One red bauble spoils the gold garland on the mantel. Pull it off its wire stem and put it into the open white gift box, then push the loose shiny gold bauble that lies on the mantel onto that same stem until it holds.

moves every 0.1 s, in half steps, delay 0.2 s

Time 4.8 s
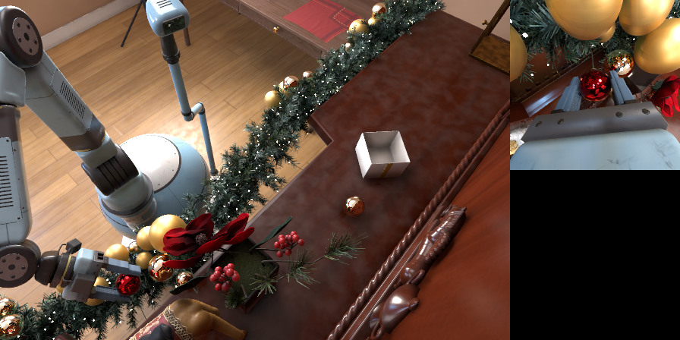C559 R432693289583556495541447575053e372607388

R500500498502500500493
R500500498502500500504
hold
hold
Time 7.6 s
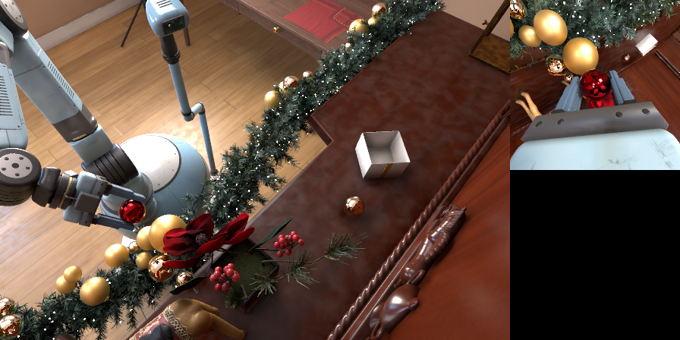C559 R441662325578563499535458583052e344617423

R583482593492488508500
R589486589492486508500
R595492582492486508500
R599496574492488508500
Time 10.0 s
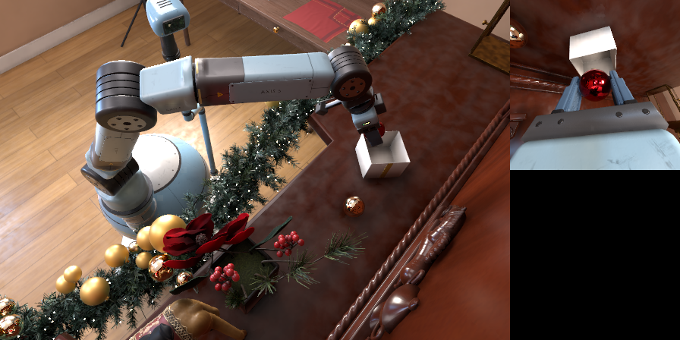C559 R581666377551586503496499600052e442625362

R534500497498498500500
R512500496
hold
hold
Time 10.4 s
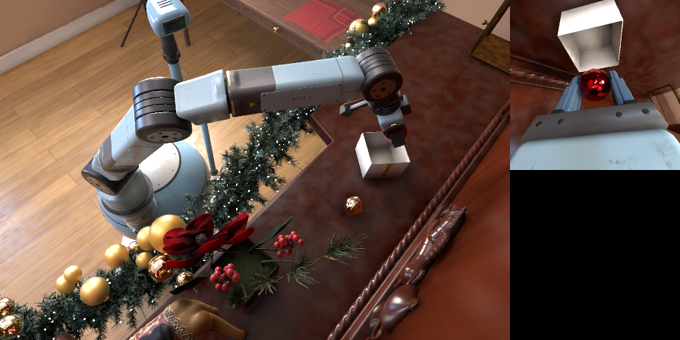C559 R590666376550586503494500600052e451631362

hold
hold
R504520502
R506544506
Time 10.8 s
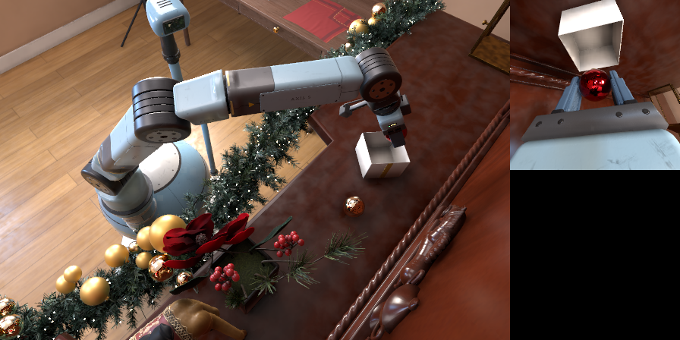C559 R590667376550586503494500600052e451631362

R506570506
R504582504
R502584500500500502500
R500576498
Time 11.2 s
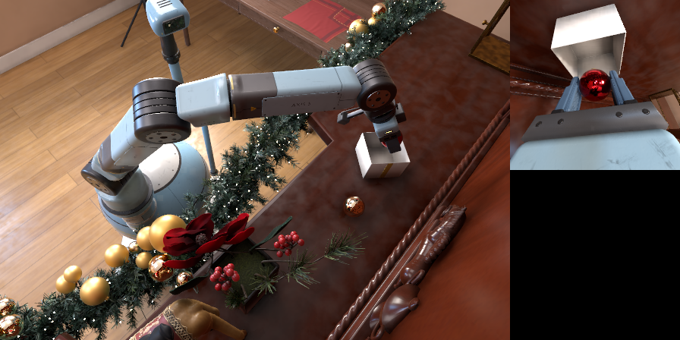C559 R591680378550586503494500600052e451631361

R500560498
R500544498
R500528500
R500522498500500500510
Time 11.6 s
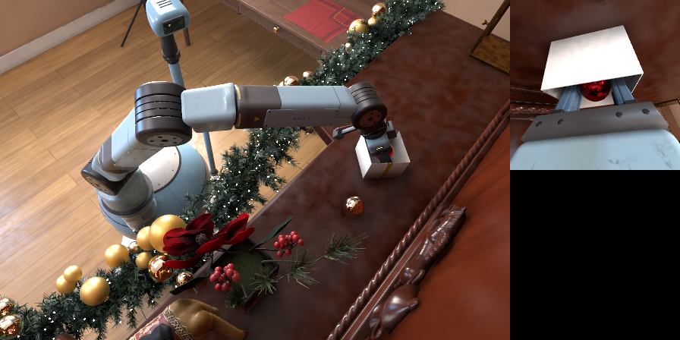C559 R591693378549587503494500600052e452632360

R502512498500500500504
hold
hold
hold
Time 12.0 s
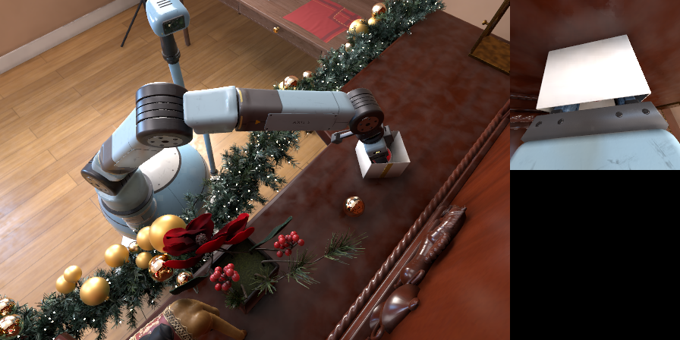C559 R591696378549587503494500600057e453633360

hold
hold
R500498498
hold
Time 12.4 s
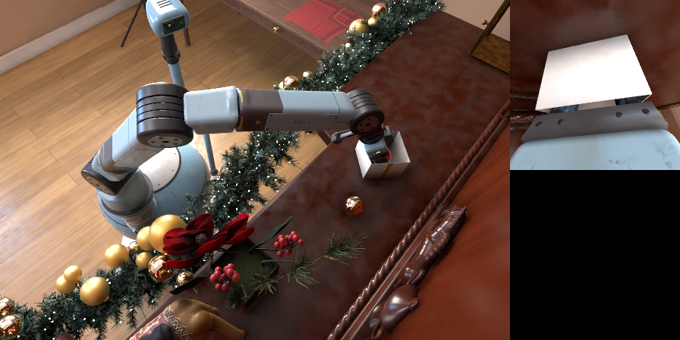C559 R591696378549587503494500600056e453633360

hold
R500474498
R500448498
R500426498
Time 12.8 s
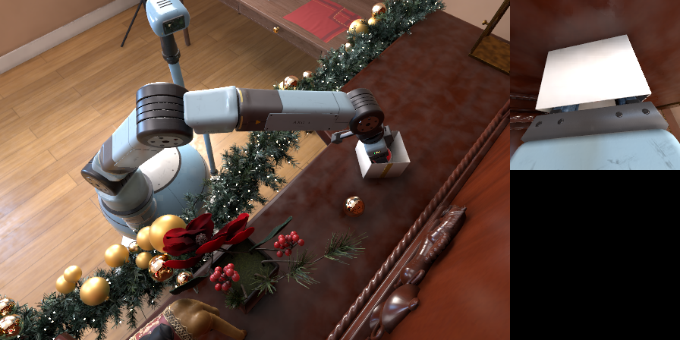C559 R591695378549587503494500600056e452633360

R500422496
R496426492
R489442486500500500511
R473460467500502500500
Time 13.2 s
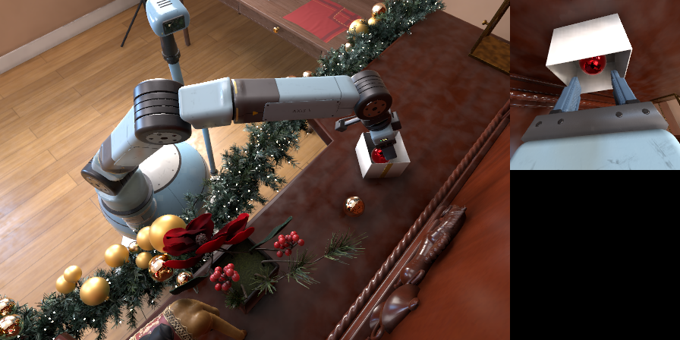C559 R590679378549587503494500600056e451631362

R456472448500504500500
R437486428500512500500
R423498413500518500500
R415508407500524500500
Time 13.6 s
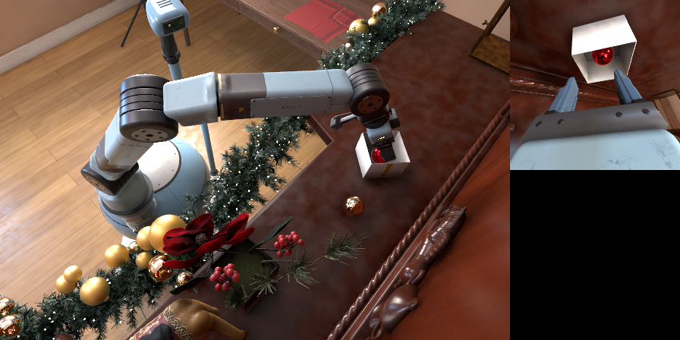C559 R582673368550587500498500600067e442626360

R416516405500528500500
R423518413500526500500
R433518423500520500500
R446516440502514500500
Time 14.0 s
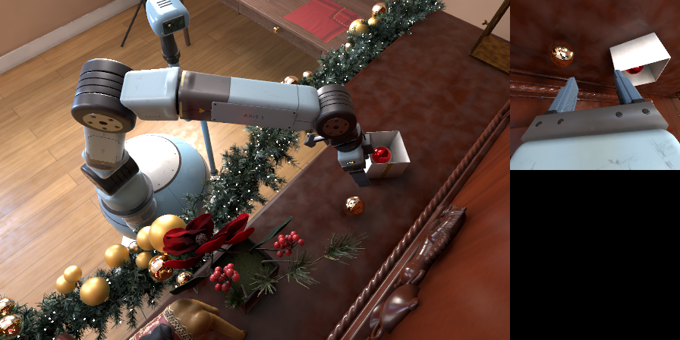C559 R564676350550586491516500599067e425617361

R460512454500508502500
R479508473500504502500
hold
hold
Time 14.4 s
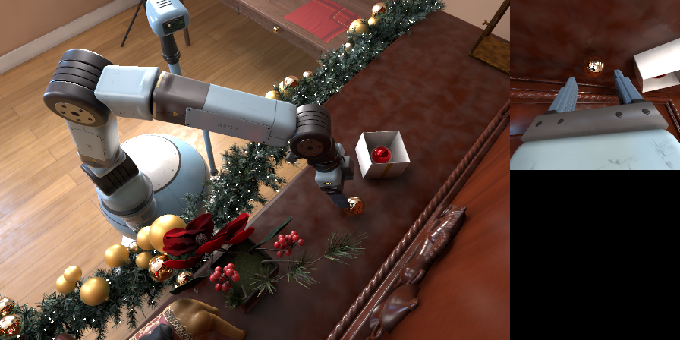C559 R555679340549587488523500597067e418615362

hold
R512516496
R524536495
R534552493
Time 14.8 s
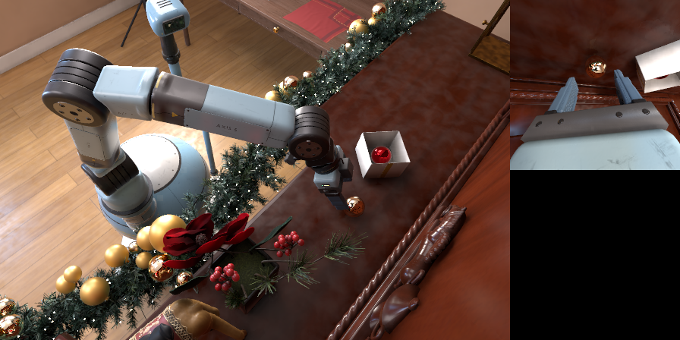C559 R556680340549587488523500597067e419615361

R534554493
R530552491
R524540493
R518532495
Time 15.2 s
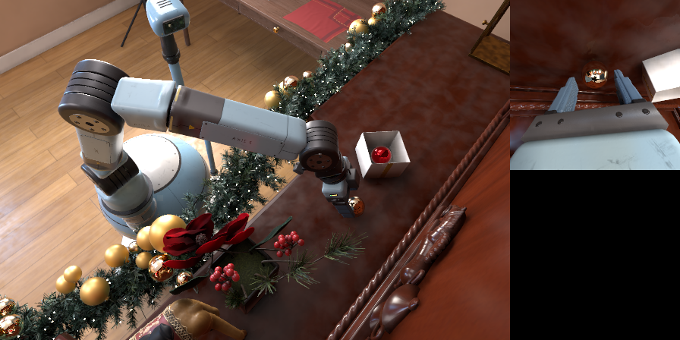C559 R563691339548587488524500597067e426619357

R514524495
R508514494
R504504496
hold
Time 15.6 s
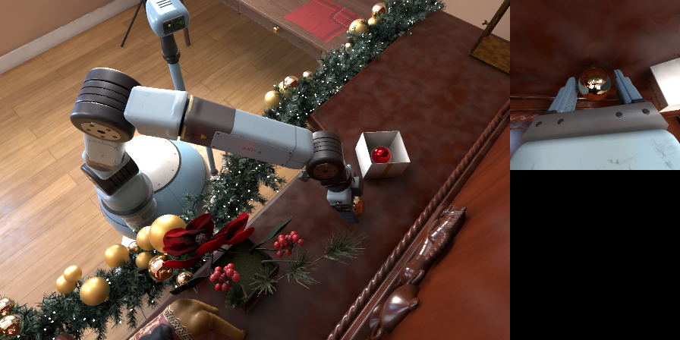C559 R566696338548587488523500597067e430621356

R500498498500500500493
R500498498
hold
R500500498500500500493
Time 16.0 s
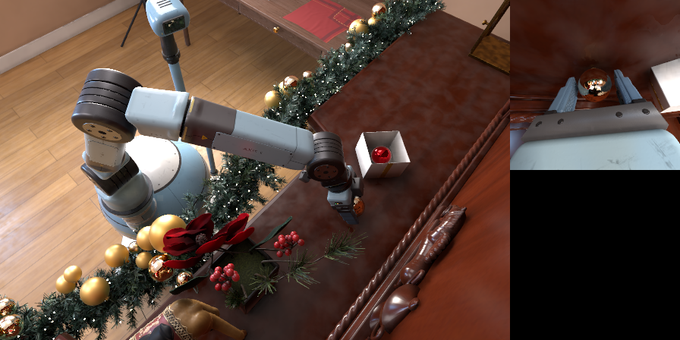C559 R566696338548587488523500597061e430621356

hold
R500498498500500500493
hold
hold
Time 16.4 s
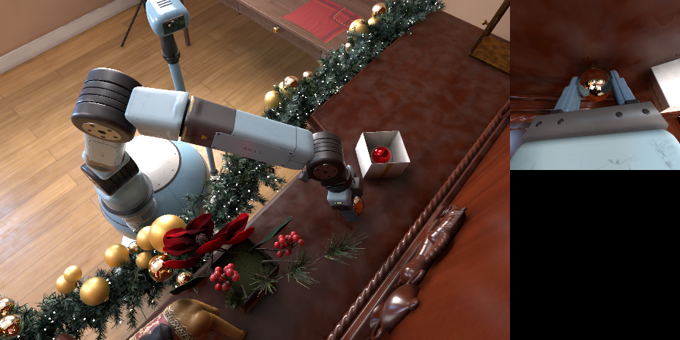C559 R565696338548587488524500597054e430621356

R502500498
R502500498500500500493
R500500498500500500504
hold
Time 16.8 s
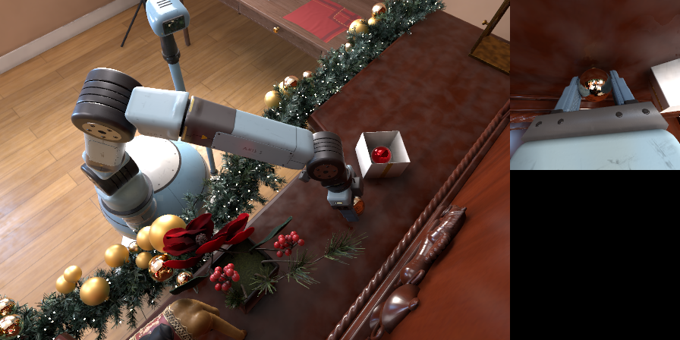C559 R566696338548587488524500597053e430621356

hold
hold
hold
hold
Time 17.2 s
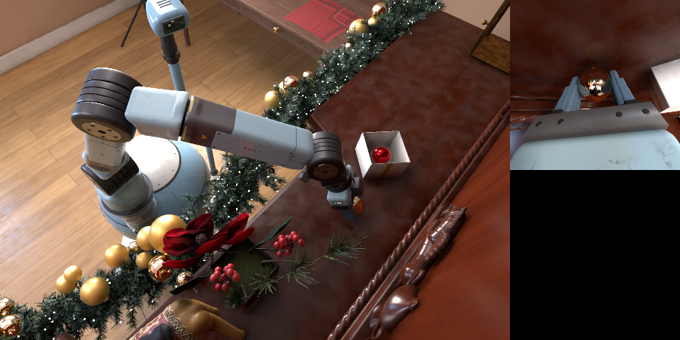C559 R565696338548587488524500597054e430621356

R500474498
R496448502
R481432517
R463432533502502498500
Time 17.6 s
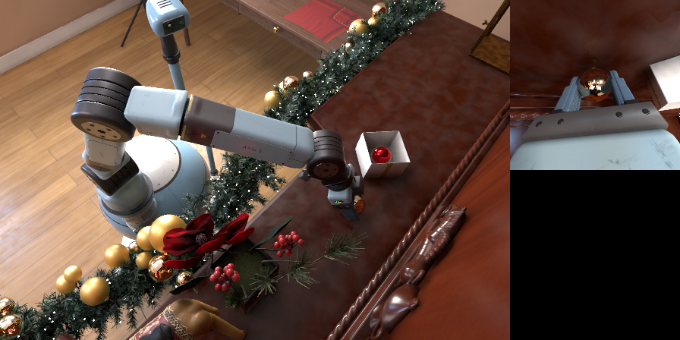C559 R565691339549587488523500597054e428620357

R436434548504504494500
R416442557506504494500
R402450562506504494500
R394460558508506492500
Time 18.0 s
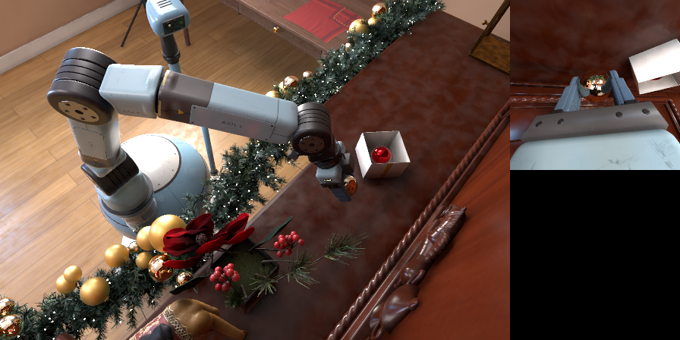C559 R553678348551585489525497597054e414613366

R386464552508506492500
R384466544508506492500
R381468536508506490500
R379470527510508490500
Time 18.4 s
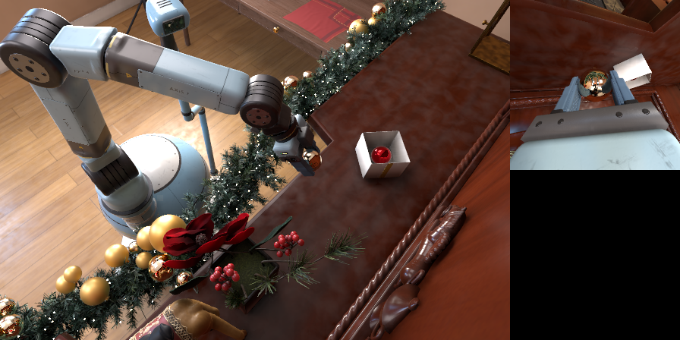C559 R530670360556582491529490595054e389607387

R375472515510508490500
R376474505510508490500
R374476495510508488500
R375480483510508488500
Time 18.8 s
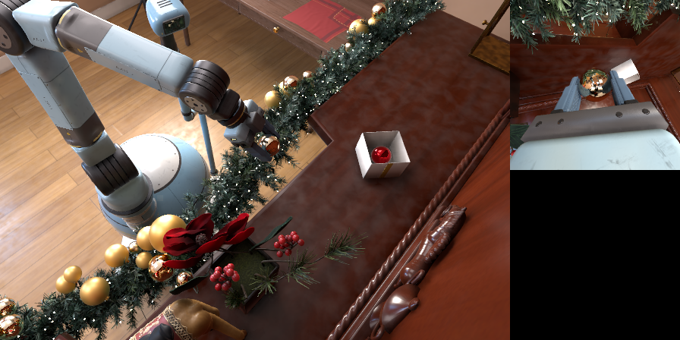C559 R504664365562578493533481592054e365609411

R375482469510508490500
R380486457510508490500
R384490446510508490500
R388494436510508490500
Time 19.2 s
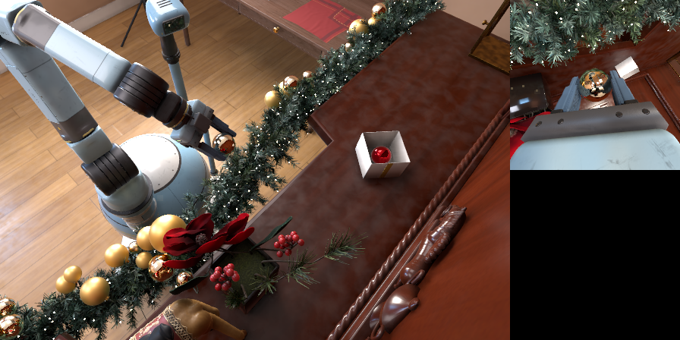C559 R477661360569572495537471589054e345617423

R397498424510508490500
R401502414510508490500
R408510404508508490500
R416514399508508490500
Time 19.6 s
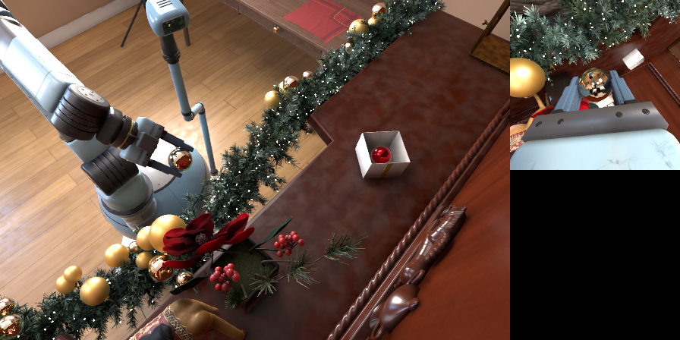C559 R455660346574567496538462584054e334622427

R424518393508508492500e495492468
R432524387508508492500
R440530384508508492500
R448534382506508492500
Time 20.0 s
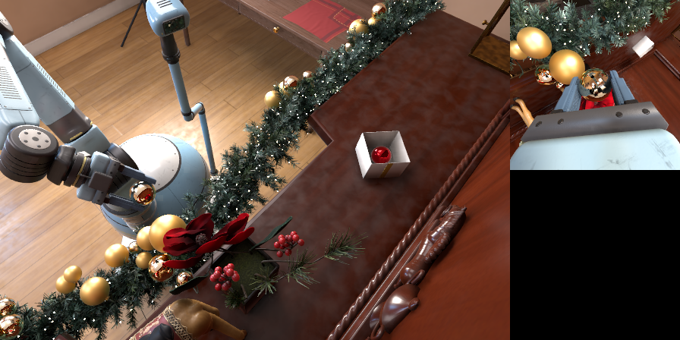C559 R438664325579561496539454579054e333620420

R458542380504506494500
R466548383504504496500
R480556391504504498500
R491560408502504498500
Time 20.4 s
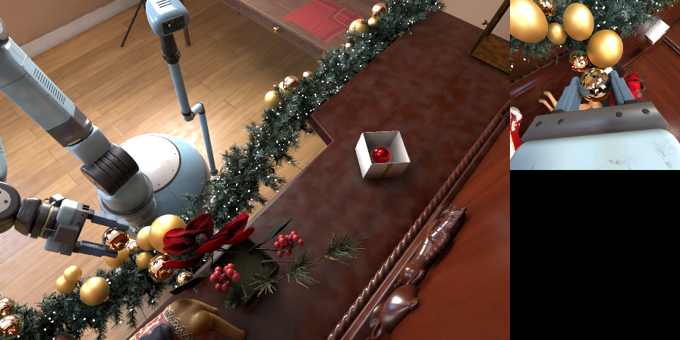C559 R428673301582557496540448576054e343613404

R508560436
R517554463
R521542487
R516530501
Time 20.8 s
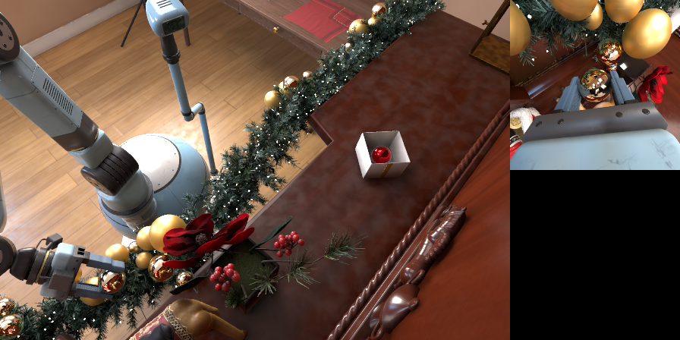C559 R428685287583556495540447575054e359608389

R510516504
hold
hold
hold
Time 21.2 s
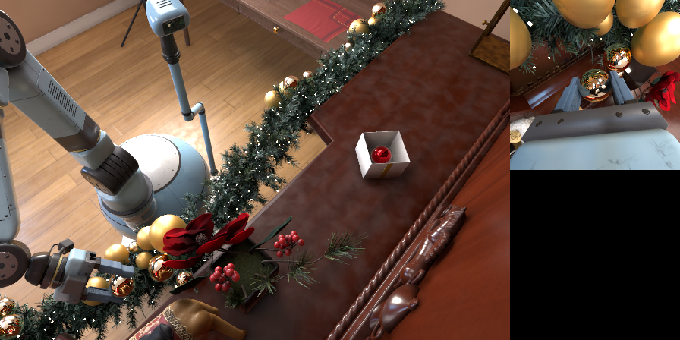C559 R430689288583556495541447575054e362608387

R504502498
R506508500
R506510500
R506508500
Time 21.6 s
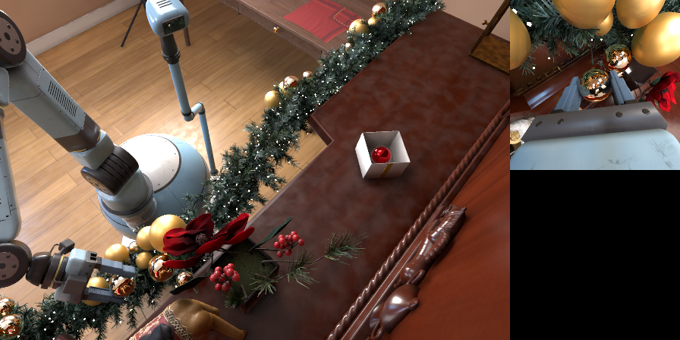C559 R431690288583556495541447575054e362608387

R506508500
R506506500
R504506500
R504506500
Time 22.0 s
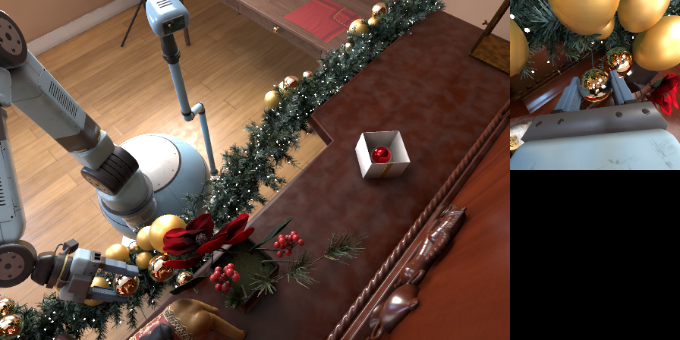C559 R432691289583556495541447574054e363608387

R506504498
R506504498
R508506498
hold
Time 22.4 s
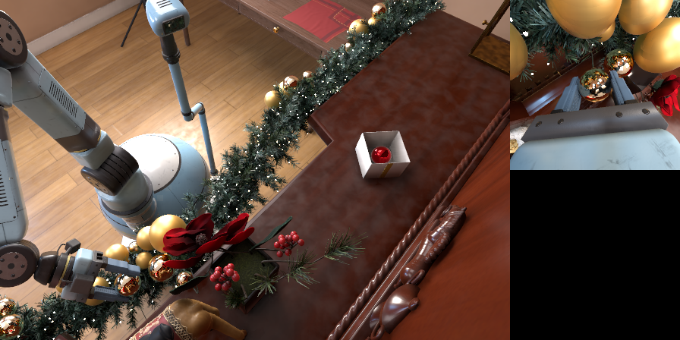C559 R432692289583556495541447575054e363608387

R508506498
hold
hold
R504502498
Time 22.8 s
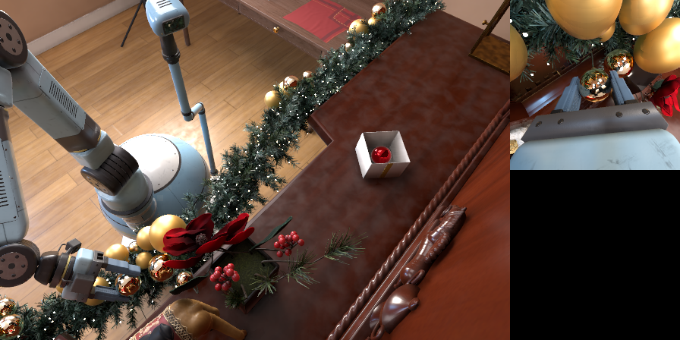C559 R432692289583556495541447574054e363608387

R500498498
Re484502503
hold
hold
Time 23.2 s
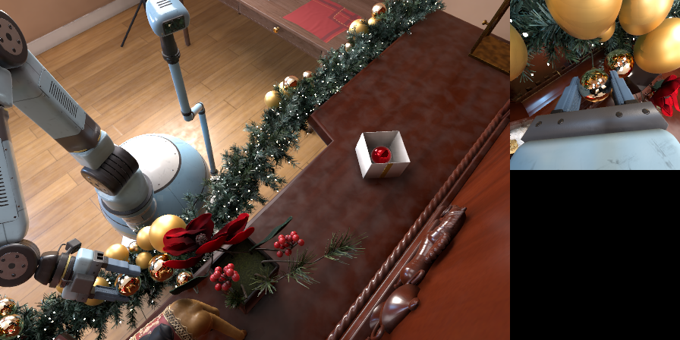C559 R432692289583556495541447575054e363608387

hold
R500498498500500500512
hold
hold
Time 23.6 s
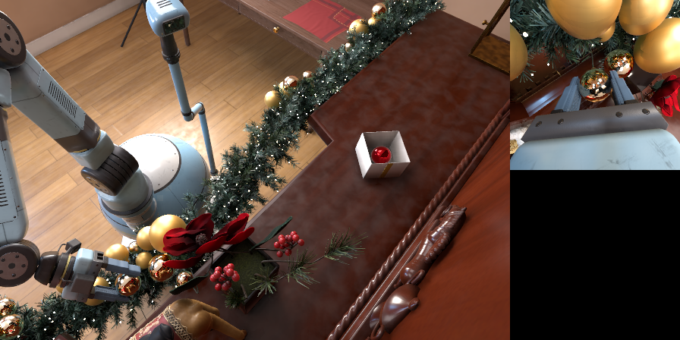C559 R432692289583556495541447575054e362608387

hold
R500498496
hold
R490492498
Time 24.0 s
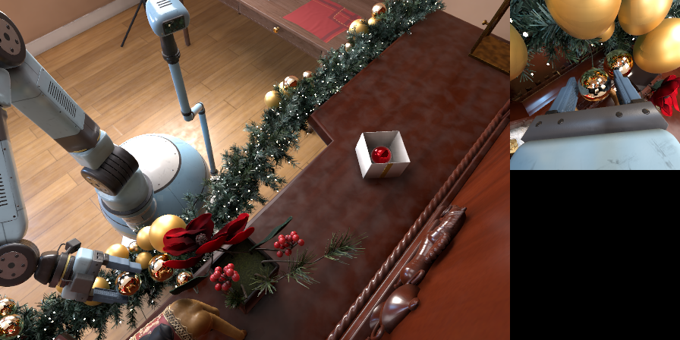C559 R432692289583556495541447575066e362608387

R472480499
R450462500
R434448500
R432432501
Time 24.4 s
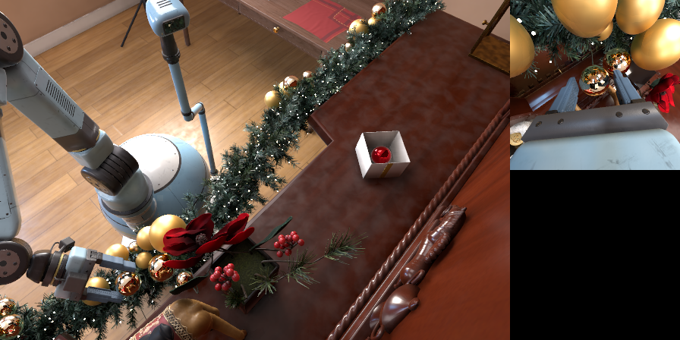C559 R426688289583556495541447575066e357608390

R440422500
R454422500
R470434499
R484454499
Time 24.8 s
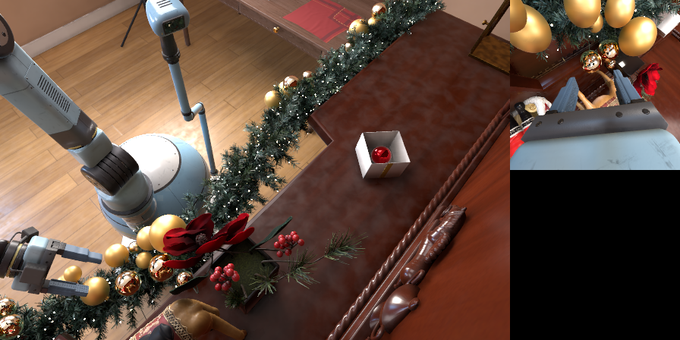C559 R414673290583556495541447575066e349611398

R496478498
R500494496
hold
hold
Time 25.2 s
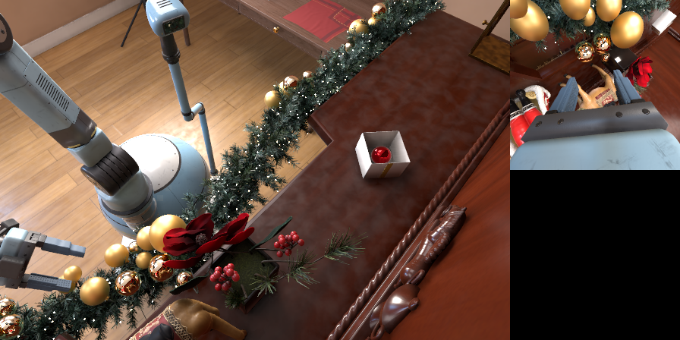C559 R411667290583556495541447575066e347611400

hold
hold
hold
hold
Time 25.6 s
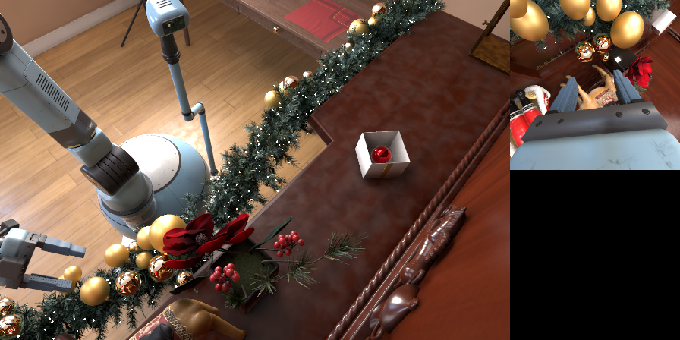C559 R411667290583556495541447575066e347611400

hold
hold
hold
hold
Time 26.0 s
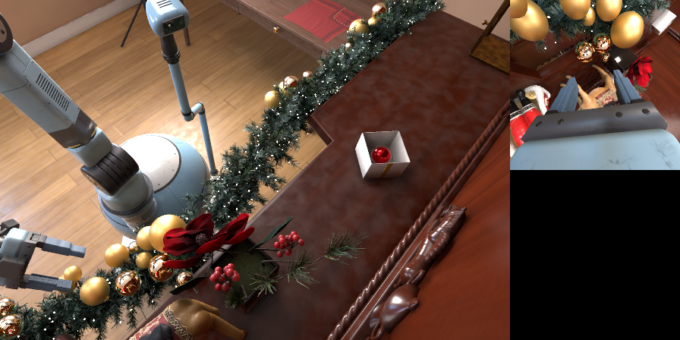C559 R411667290583556495541447575066e348611400

hold
hold
hold
hold
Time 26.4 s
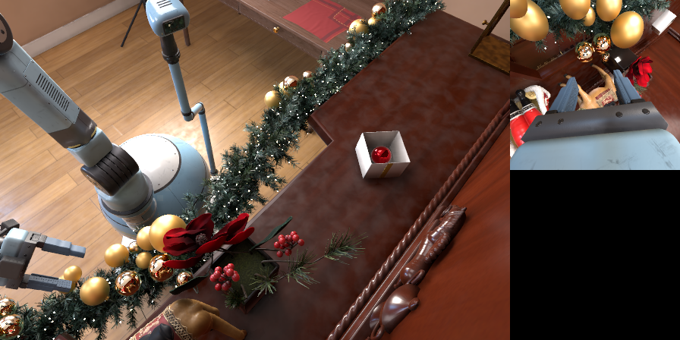C559 R411667290583556495541447575066e348611400

hold
hold
hold
hold
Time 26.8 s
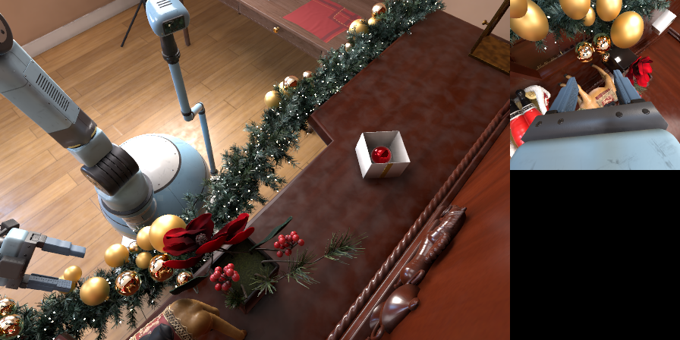C559 R411667290583556495541447575066e348611400

done
